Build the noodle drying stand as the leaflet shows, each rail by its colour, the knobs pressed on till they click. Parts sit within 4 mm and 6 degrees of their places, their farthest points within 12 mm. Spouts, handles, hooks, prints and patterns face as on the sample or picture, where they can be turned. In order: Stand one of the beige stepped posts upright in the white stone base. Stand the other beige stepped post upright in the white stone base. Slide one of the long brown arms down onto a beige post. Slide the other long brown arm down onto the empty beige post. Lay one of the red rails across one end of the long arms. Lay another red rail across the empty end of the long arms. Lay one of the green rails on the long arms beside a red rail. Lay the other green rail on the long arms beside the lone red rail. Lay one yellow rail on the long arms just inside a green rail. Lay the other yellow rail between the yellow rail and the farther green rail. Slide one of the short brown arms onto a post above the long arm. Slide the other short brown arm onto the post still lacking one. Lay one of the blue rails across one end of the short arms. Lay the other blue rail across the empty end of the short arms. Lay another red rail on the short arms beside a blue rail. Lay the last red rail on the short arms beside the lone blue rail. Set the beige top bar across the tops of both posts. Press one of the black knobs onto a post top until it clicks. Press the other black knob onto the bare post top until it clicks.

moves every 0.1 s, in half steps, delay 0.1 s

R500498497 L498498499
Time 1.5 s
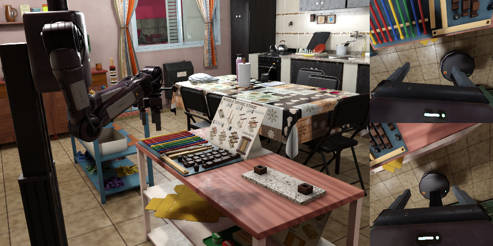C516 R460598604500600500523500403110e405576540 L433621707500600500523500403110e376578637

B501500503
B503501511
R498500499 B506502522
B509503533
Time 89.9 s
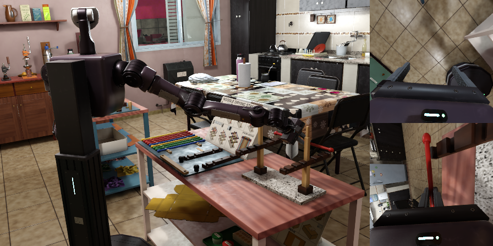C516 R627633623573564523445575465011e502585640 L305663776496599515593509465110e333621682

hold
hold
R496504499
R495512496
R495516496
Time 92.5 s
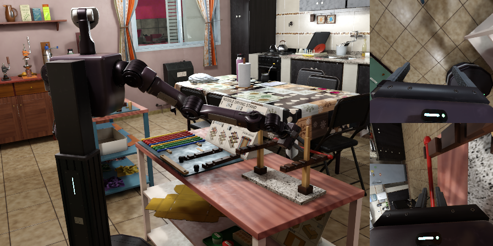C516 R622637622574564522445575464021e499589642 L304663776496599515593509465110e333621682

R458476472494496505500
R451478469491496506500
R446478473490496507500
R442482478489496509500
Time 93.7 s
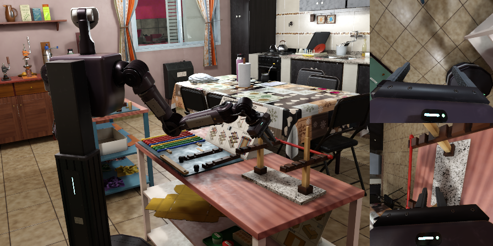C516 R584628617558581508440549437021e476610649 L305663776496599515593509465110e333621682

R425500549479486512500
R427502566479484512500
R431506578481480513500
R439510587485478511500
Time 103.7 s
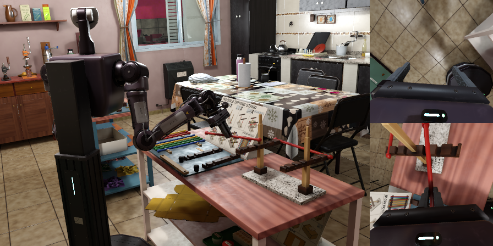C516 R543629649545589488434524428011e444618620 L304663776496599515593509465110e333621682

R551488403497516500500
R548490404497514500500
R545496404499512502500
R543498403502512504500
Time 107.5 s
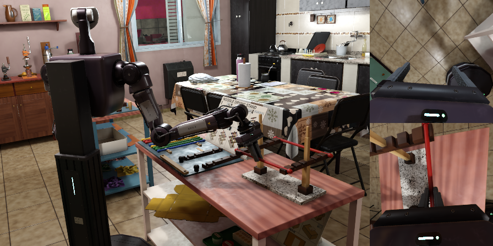C516 R567639598535592482418520446011e464615628 L305663776496599515593509465110e333621682

hold
hold
R494490501
R490478503
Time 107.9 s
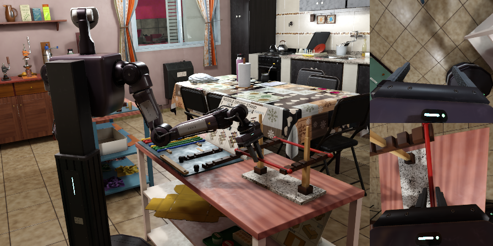C516 R567639598535592482418520446021e464615628 L305663776496599515593509465110e333621682

R486468509498498499500
R481462519498496499500
R479464539498492499500
R479472566497486498500
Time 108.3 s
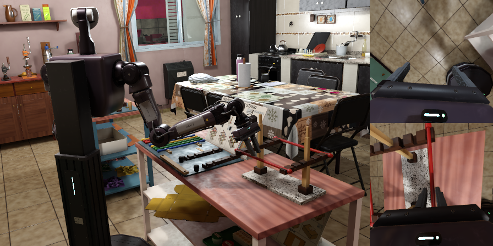C516 R564632601536592482419521444021e462616628 L305663776496599515593509465110e333621682

R476484587495480496500
R475492598495476496500
R475500603496474499500
R475508603497474500500
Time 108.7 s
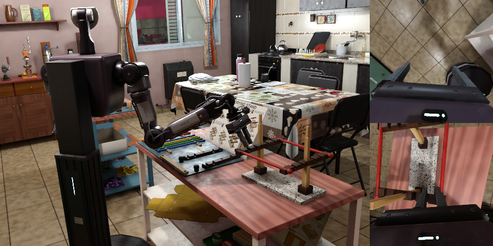C516 R558630624541590485432519430021e454618629 L304663776496599515593509465110e333621682

R473512602499474502500
R473514602498474503500
R471516600498474503500
R467520600498472503500
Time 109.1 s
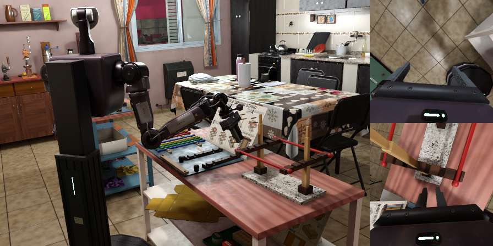C516 R553632645541590490445517418021e451619629 L304663776496599515593509465110e333621682

R464520597499472504500
R462520596499474504500
R461520598499474504500
R459522597498474506500
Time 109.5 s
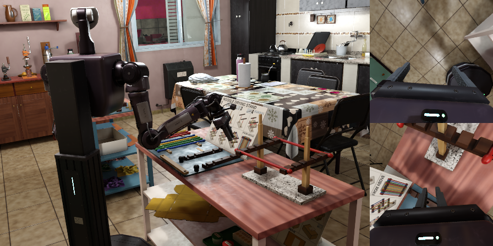C516 R545637667540592497462514408021e448619629 L304663776496599515593509465110e333621682

R456522594498474506500
R453522595498474506500
R450520592500474507500
R448520591500474507500
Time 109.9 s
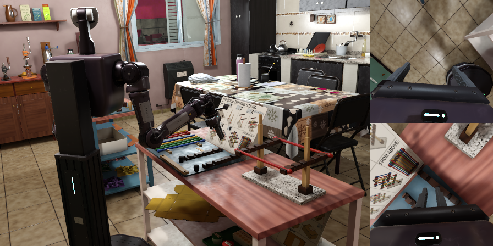C516 R535643689536593503481510402021e450619631 L304663776496599515593509465110e333621682

R447522590498474506500
R444522588498474506500
R442520586498474506500
R440520585498474506500
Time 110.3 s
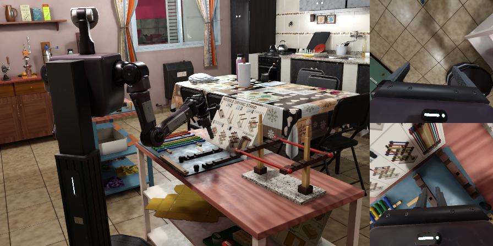C516 R523648709530595508500508400021e451620636 L304663776496599515593509465110e333621682

R439518584497474508500
R437518583497476508500
R434518581495476506500
R431520578495474506500
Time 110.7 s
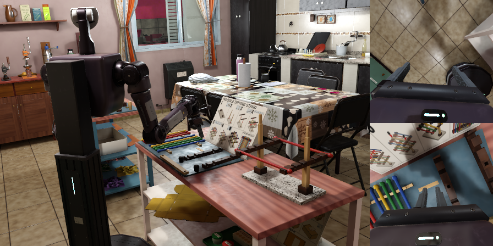C516 R510652728523597510519505402021e453619645 L304663776496599515593509465110e333621682

R429520577495474506500
R429520574494474508500
R431520568494476508500
R436520560495480506500
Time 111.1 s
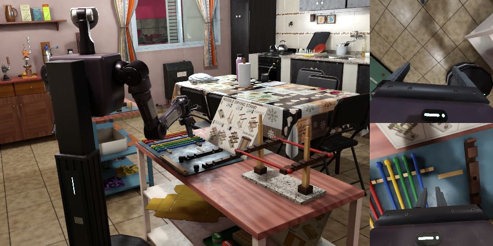C516 R492658747515598508540501408021e453617658 L304663776496599515593509465110e333621682

R450516545496486505500
R466510530498490503500
R480506517
R489504509500496500500
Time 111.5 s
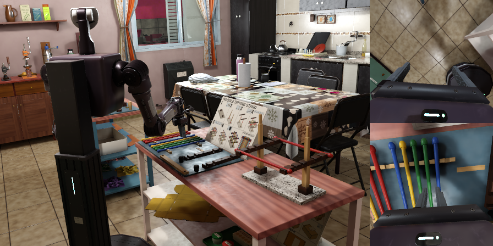C516 R484661755513599507547500412021e452616664 L304663776496599515593508465110e333621682

R495500504
hold
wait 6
R502500497
hold
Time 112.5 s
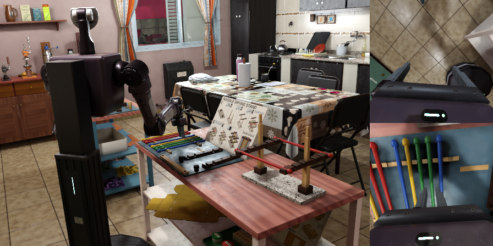C516 R483661756513599507548500412021e452616665 L304663776496599515593508465110e333621682

R502498497
hold
hold
R501514498
R501530498499502502500
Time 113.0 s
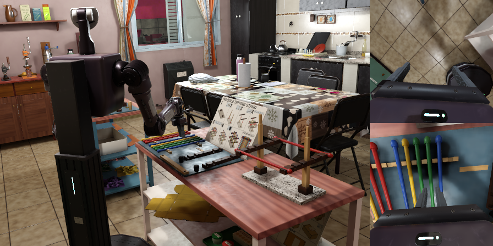C516 R483661756513599507548500412021e452616665 L304663776496599515593509465110e333621682

R501540498
R500542500
R500536497
R500524497
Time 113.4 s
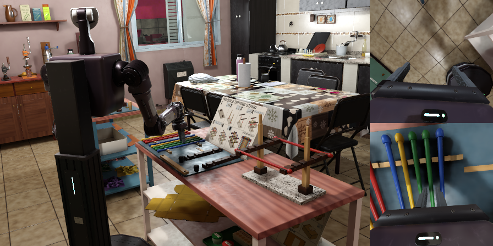C516 R483669756512599506547500412021e452616665 L304663776496599515593509465110e333621682

R500512497
hold
hold
R501498498
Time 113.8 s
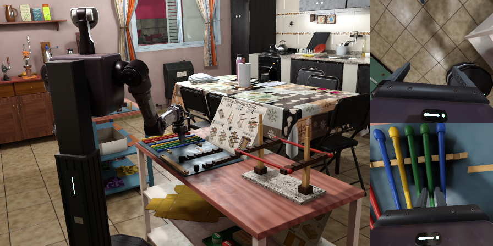C516 R484673756512599506547500412021e452616665 L304663776496599515593509465110e333621682

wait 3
R500498497502500501479
hold
R498500499500500500500
hold
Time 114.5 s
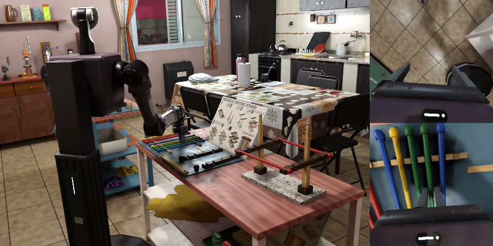C516 R483673756512599507548501412011e452616665 L304663776496599515593509465110e333621682

R501500498
hold
R501490498
R501476498
R506454495503500500500
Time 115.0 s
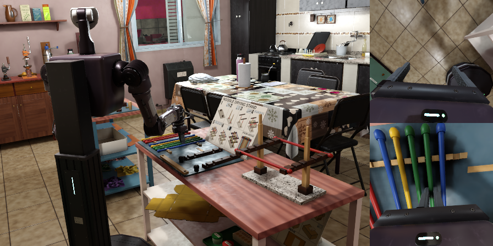C516 R483672756512599507548500412011e452616665 L304663776496599515593508465110e333621682

R515432489504502498500
R534422480506508495500
R556424471511512491500
R570432462514516491500
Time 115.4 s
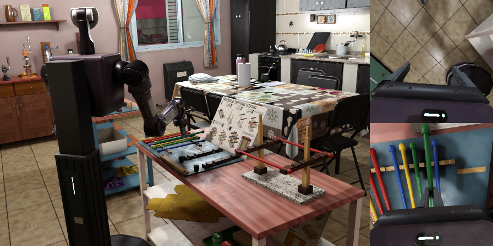C516 R487659754514599510545502411011e452616663 L304663776496599515593508465110e333621682

R576440457514520491500
R581446453513522489500
R583450451510522490500
R582454448510522490500
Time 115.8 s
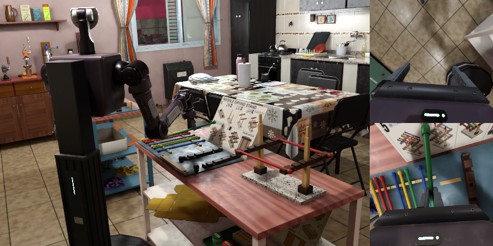C516 R504645745523596517532509406011e456617655 L304663776496599515593508465110e333621682

R583458447509524491500
R586460444507524490500
R587464445506522492500
R586468444505524494500
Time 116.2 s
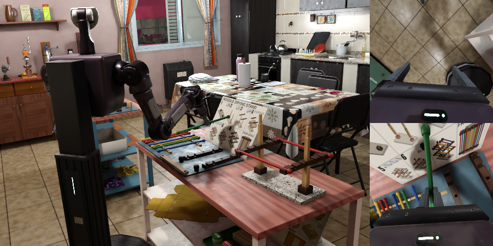C516 R523636733533592518516514402011e460617651 L304663776496599515593509465110e333621682

R584468442505524494500
R585470441505524494500
R585470438506524495500
R582472438505524496500
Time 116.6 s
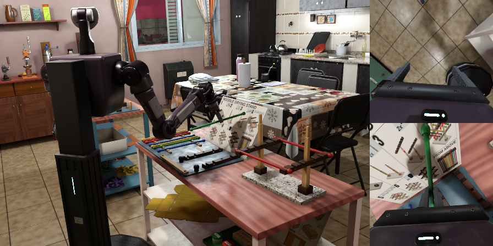C516 R542629720540590515499517402011e465615649 L304663776496599515593509465110e333621682

R582474436502522497500
R580474435505522496500
R578474433507524498500
R576476429506524499500
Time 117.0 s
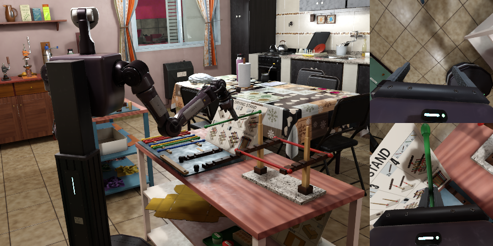C516 R561624706545589511482521404011e471612650 L304663776496599515593509465110e333621682

R576474429506522499500
R575476428507520498500
R571478426507520498500
R567478425508520499500
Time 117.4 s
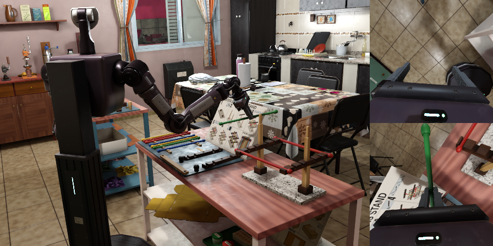C516 R579619691547588508466526410011e479608650 L304663776496599515593509465110e333621682

R567478422510520500500
R565480421510520500500
R563482417510520500500e538468485
R558486414510520500500
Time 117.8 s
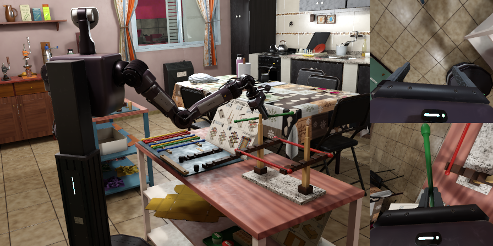C516 R594615674548588507453532418011e487602651 L305663776496599515593509465110e333621682

R554488413513518499500
R549494412516518499500
R546498410516518499500
R540506408516516499500
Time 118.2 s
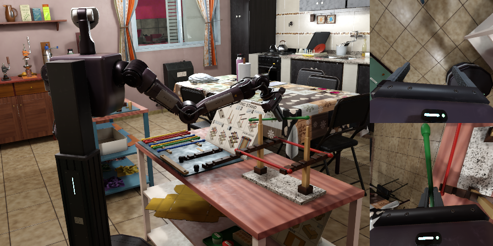C516 R609613652549587509440541431011e497592646 L305663776496599515593509465110e333621682

R534516406518516499500
R524528409518516499500
R517538416517514497500
R507548429515512496500
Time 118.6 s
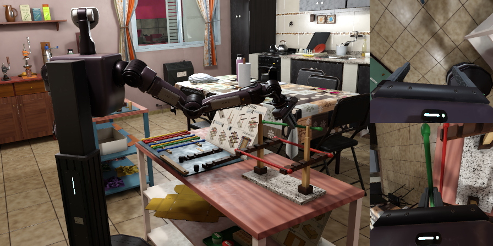C516 R616617634550585515433549444011e500587642 L305663776496599515593509465110e333621682

R498554444511510495500
R494550461508506496500
R493538475
R495522484501502498500
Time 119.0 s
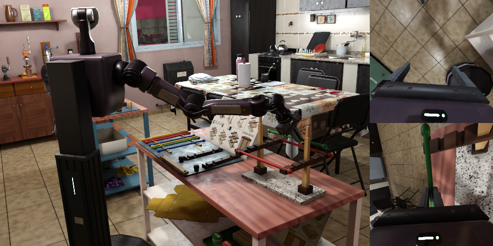C516 R617629622554582520431556454011e501586638 L305663776496599515593509465110e333621682

R495510489501502498500
R495504496
hold
R496498499
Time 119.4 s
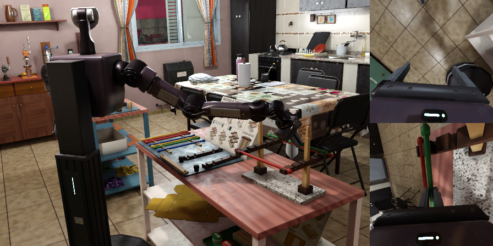C516 R616633619555581520431557455011e500587637 L305663776496599515593509465110e333621682

R497498498
hold
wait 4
R494494501
hold
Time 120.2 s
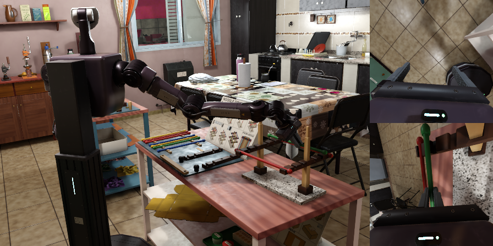C516 R616633619555581520431557455011e500587637 L305663776496599515593509465110e333621682

hold
hold
R497508498
R495516496
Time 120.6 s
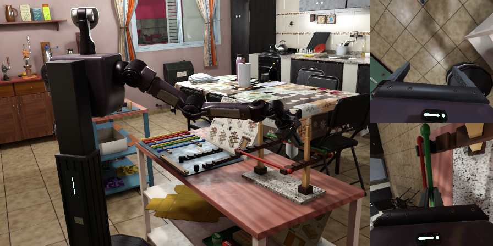C516 R616634619554581520431557455011e500588637 L305663776496599515593509465110e333621682

R494518498
R496518499
R497516500
R498514499
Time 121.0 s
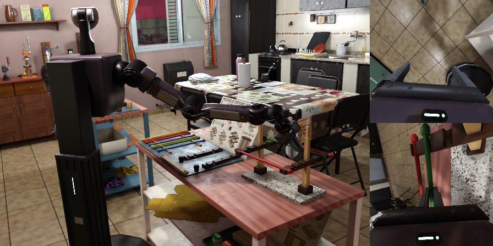C516 R615638619554581520431557455011e500588637 L305663776496599515593509465110e333621682

R498508499
hold
hold
hold
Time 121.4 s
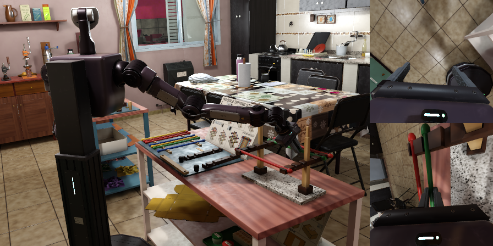C516 R616639619555581520431557455011e500588636 L305663776496599515593509465110e333621682

hold
R496498499500500500510
hold
hold
hold
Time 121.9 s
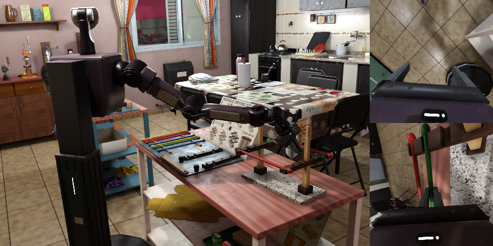C516 R616640619554581520431557455015e500588636 L305663776496599515593509465110e333621682

hold
R491486496
R483474493
R474470491
